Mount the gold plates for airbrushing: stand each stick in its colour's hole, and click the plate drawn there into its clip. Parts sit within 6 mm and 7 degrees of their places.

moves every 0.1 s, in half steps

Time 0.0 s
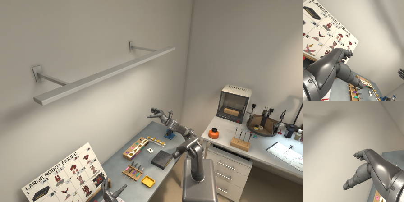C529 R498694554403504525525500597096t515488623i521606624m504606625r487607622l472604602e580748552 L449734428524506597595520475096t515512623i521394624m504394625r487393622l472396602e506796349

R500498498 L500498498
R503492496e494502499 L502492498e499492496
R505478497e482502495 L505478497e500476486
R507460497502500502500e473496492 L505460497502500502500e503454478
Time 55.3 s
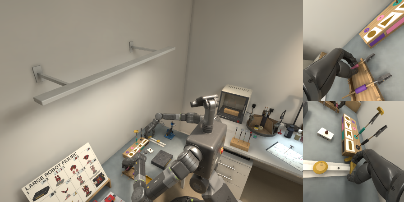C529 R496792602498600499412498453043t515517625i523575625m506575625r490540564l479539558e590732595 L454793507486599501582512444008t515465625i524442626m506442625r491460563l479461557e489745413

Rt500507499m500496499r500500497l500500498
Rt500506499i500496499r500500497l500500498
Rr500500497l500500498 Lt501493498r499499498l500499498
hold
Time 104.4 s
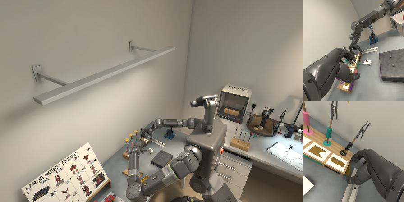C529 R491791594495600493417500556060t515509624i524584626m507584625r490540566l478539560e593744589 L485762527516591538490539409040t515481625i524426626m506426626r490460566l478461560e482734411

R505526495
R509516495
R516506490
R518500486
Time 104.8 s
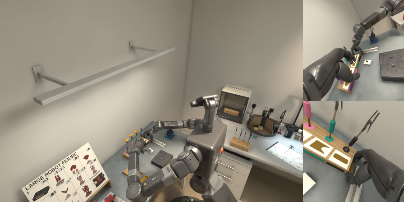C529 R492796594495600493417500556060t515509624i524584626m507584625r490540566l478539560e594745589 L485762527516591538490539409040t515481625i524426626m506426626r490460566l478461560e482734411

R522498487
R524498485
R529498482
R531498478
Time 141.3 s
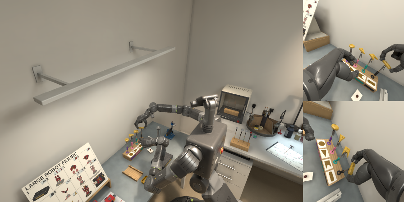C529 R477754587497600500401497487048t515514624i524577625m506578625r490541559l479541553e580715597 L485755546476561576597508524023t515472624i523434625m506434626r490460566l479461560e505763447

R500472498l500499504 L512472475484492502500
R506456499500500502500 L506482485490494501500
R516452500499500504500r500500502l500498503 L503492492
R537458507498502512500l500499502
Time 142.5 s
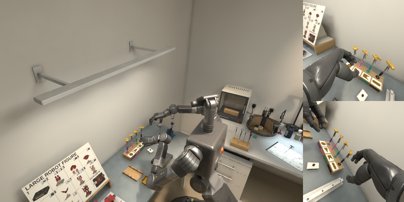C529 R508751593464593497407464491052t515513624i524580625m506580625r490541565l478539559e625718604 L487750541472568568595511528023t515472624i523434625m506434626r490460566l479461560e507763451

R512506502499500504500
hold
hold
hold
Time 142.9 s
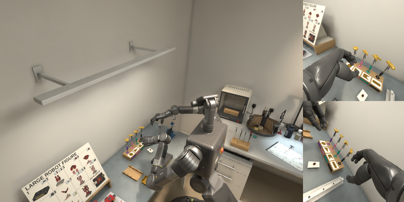C529 R510752594463593497408463491052t515513624i524580625m506580625r490540566l478539559e627718603 L486750541472568568595511528023t515472624i523434625m506434626r490460566l479461560e507763451

hold
hold
hold
hold
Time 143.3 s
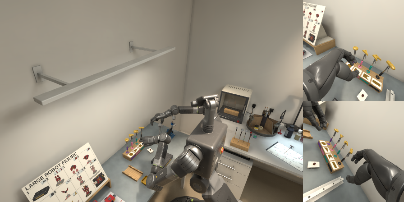C529 R510752594463593497408463491052t515513624i524580625m506580625r490540566l478539559e627718603 L486750541472568568595511528023t515472624i523434625m506434626r490460566l479461560e507763451

hold
hold
hold
hold
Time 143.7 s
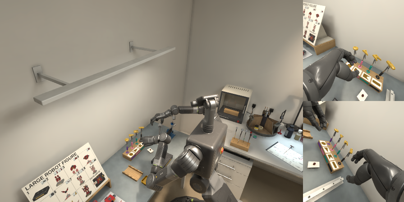C529 R510752594463593497408463491052t515513624i524580625m506580625r490540566l478539559e627718603 L486750541472568568595511528023t515472624i523434625m506434626r490460566l479461560e507763451

done
